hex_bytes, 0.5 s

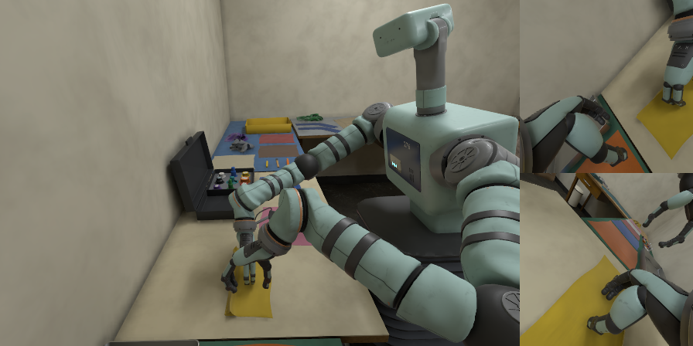R -47 533 583, 0 100 0, -1 0 -100, 40, tips 13 13 105, 18 65 105, 4 66 106. L -39 417 426, 1 100 0, 100 -1 -1, 50, tips 13 -8 104, 18 -71 105, 4 -71 105. Base. Camera 548, -2 38 93, 100 4 0

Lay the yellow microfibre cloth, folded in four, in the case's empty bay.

7FC80083280080080080B800800800800800800800800800800800800800800800602800800800800800800800800800800800800
